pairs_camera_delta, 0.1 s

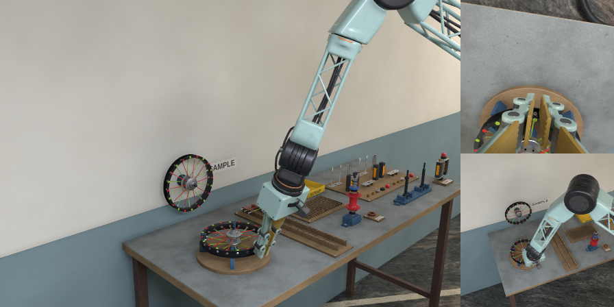R 97 286 1385, -25 82 51, -73 19 -66, 10. Base. Camera 733, 0 -96 -28

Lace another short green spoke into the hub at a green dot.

position x=+2 y=+0 z=-2 rotation rx=+0.1 ry=+0.0 rz=+0.0 grip=-1 | base forward=+0 left=+0 turn_left=+0.0
